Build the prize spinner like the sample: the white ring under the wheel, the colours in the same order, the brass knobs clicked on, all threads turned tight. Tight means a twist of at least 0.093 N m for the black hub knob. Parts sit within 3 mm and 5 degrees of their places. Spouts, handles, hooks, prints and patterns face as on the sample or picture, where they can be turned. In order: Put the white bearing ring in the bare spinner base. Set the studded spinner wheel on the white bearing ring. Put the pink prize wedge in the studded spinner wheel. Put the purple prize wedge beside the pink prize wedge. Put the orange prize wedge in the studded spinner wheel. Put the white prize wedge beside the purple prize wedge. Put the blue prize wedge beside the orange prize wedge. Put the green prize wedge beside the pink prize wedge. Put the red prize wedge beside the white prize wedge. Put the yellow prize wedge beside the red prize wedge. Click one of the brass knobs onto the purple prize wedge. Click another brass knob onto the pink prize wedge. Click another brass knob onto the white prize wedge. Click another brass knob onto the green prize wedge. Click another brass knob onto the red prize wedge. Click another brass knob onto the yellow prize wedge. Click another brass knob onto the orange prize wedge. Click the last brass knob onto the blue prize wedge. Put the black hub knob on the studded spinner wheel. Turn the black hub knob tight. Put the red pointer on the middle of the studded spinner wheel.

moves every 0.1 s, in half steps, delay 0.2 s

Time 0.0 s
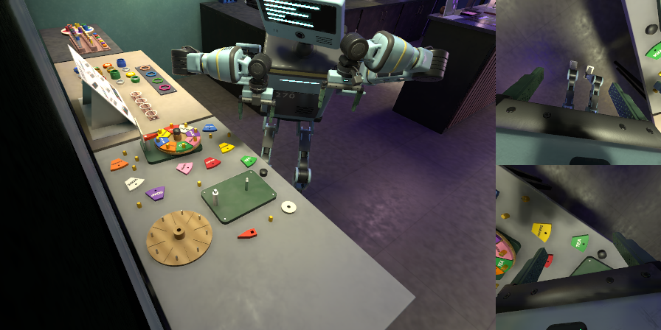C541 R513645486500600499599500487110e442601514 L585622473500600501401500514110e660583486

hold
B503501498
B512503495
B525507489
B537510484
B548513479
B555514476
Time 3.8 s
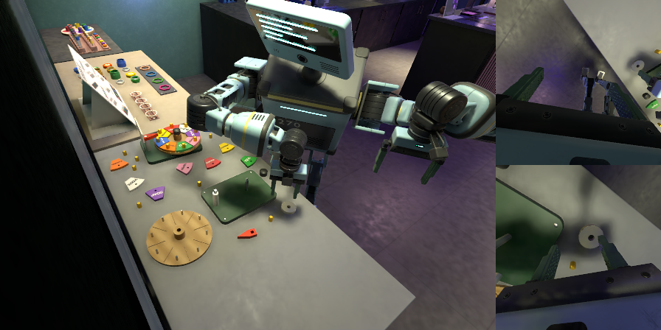C541 R541674408500600500599500485065e472614440 L608622381500600501405500532110e672597414

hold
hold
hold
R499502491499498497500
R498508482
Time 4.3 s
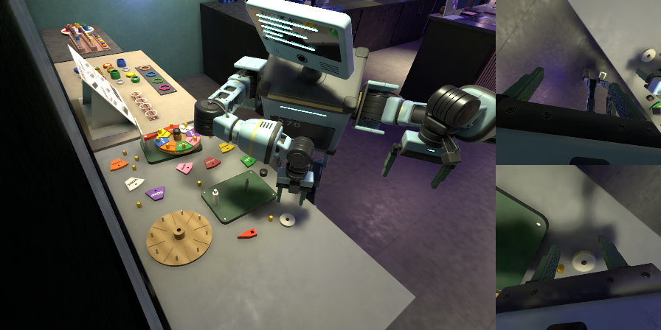C541 R543676407500600500599500485065e473615439 L611622380500600501405500532110e673597414

R497522484
R500534489
R501532496
R500524500500500500475
R500514500
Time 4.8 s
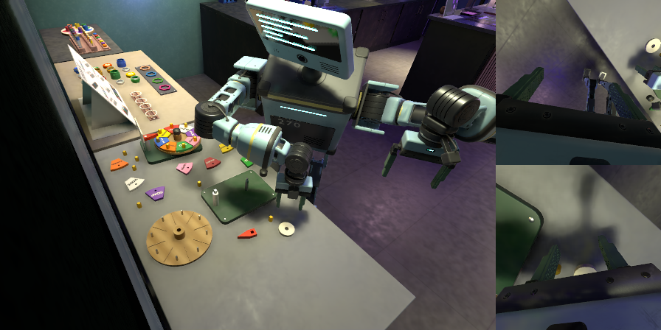C541 R543681403501600500599499486065e474619439 L611622380500600501405500532110e673597414

R500506500
R500502500
hold
hold
hold
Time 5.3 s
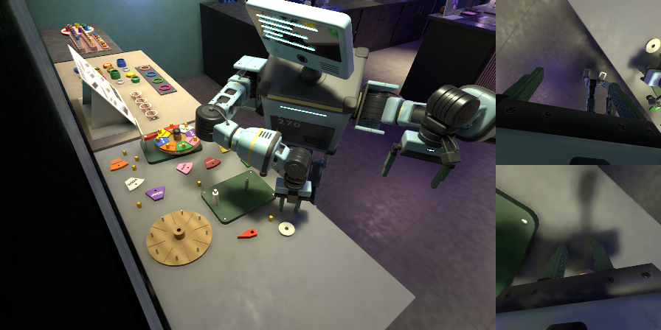C541 R543684403501600500599499486040e474620439 L611622380500600501405500532110e673597414

hold
R501488498
R499474491500500500525
R495466468500494500500
R489466443500488500500
R486476424500480500500
R487490420500478500500
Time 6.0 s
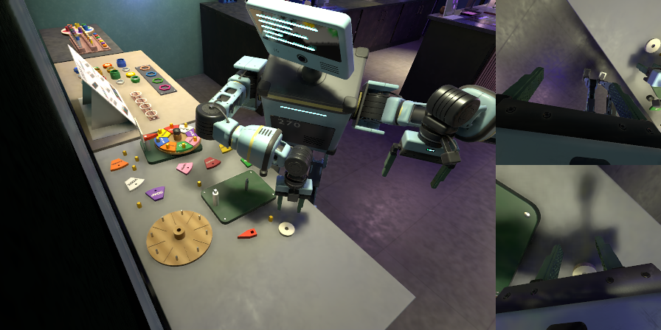C541 R542678399501600500599499489065e476617438 L611622380500600501405500532110e673597414

R490498441500482500500
R492500463497488501500
R496502482
hold
hold
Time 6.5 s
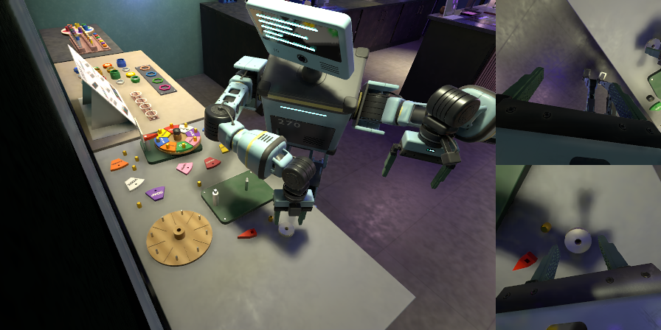C541 R539676384501600500600499504065e482618436 L611622380501600501405500532110e673597414

R500500500
hold
R500506500
R499514502
R499524502502500501500
R499530502
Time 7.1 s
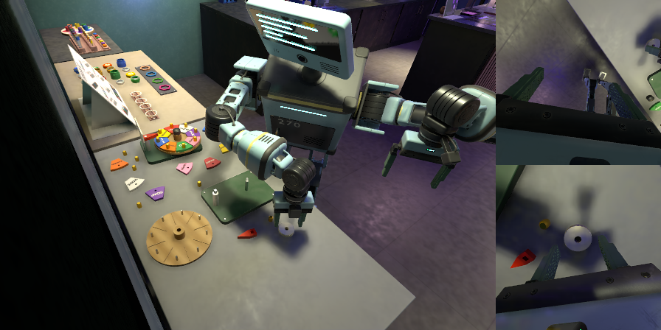C541 R539678383501600500600499504065e482619436 L611622380500600501405500532110e673597414

R500528500
R500518500500500500474
R500510500
hold
hold
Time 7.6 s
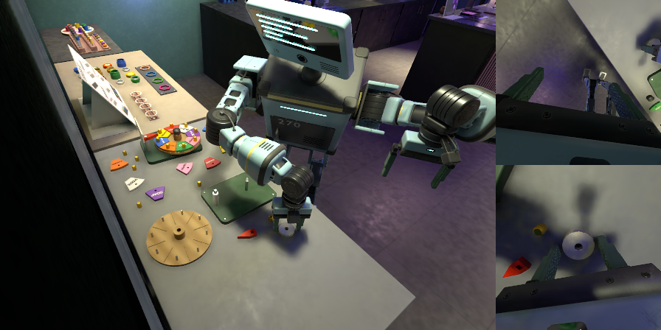C541 R539683384500600501600500504052e483622436 L611622380500600501405500532110e673597414

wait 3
R500490500e497488503
R496476505e490478505
R482458521
R466450541
R450448558
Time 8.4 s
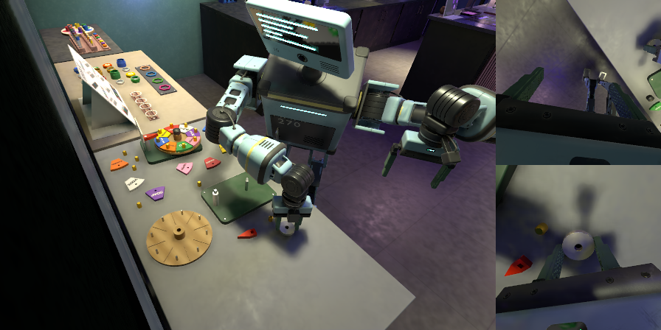C541 R538680385500600500600500504051e480618437 L611622380500600501405500532110e673597414

R441454572
R436460579
R436464581
R434464580
R435466578
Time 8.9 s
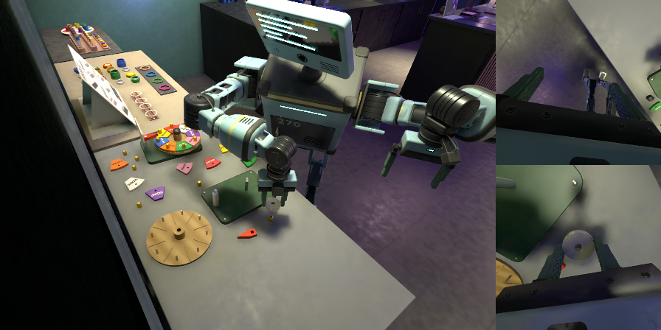C541 R524668402500600500600500504051e458611448 L611622380500600501405500532110e673597414

R438476575e430486561
R445488567e442490559
R460502549
R476512530
R491508512
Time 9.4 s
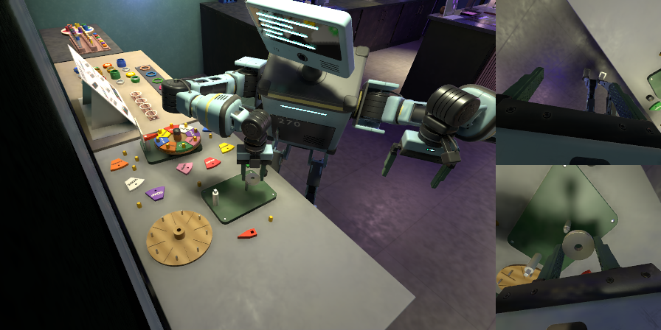C541 R508662421500600500600500504051e441609463 L611623380500600501405500532110e673597414

hold
hold
hold
R499506497
R499512497499500502500
R500516500
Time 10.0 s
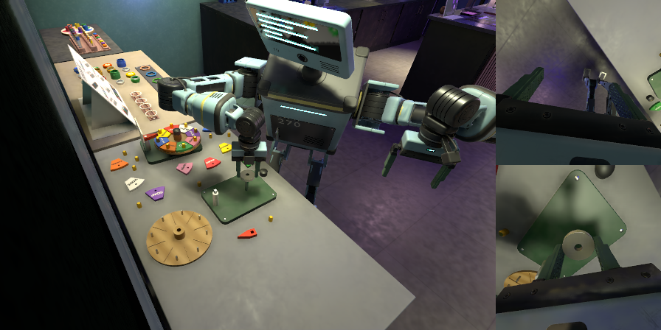C541 R506663424500600500600500504051e440609464 L611622380500600501405500532110e673597414

R502518501
R500522500
R500526500
R500532500
R500538500
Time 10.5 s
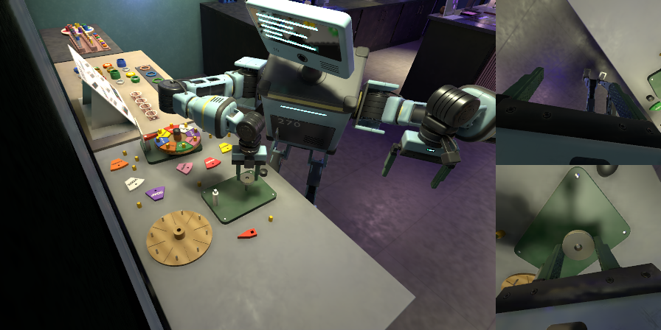C541 R506668424499600500600501504051e440612464 L611622380500600501405500532110e673597414

R500540500
R500536500
R500526500
R500518500e497502501
hold
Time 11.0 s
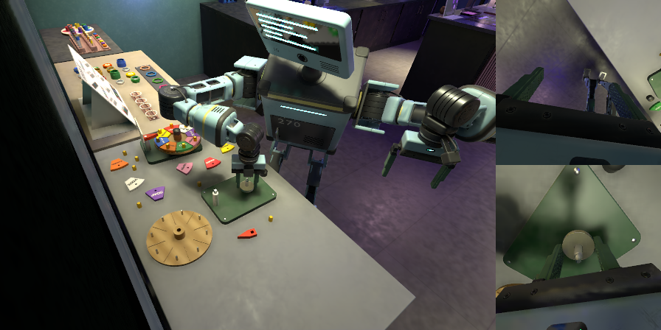C541 R506678424499600500600501504051e440618463 L611622380500600501405500532110e673597414

R500502500
hold
hold
R500502500500500500510
R500502500500500500509
hold
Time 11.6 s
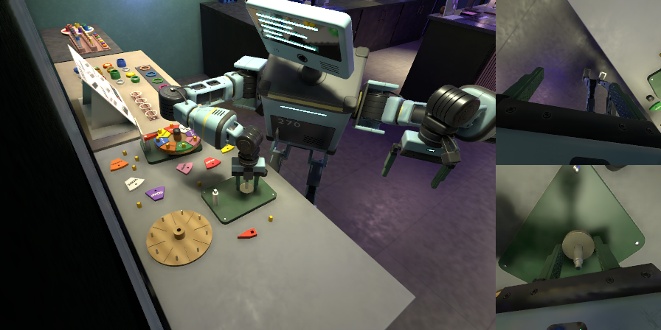C541 R506679424500600500600500504052e440617463 L611622380500600501405500532110e673597414

hold
R500492500
R500478500
R497456497500500500488
R494430493
R478420479500504500500
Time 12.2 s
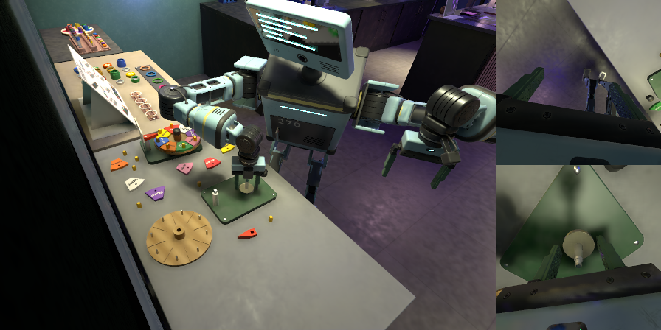C541 R506676424500600500600500504053e440615463 L611622380500600501405500532110e673597414

R455428455500508500500
R435448435500512500500e496474511
R425472425500516500500
R422490424500516500500
R419504420500516500500
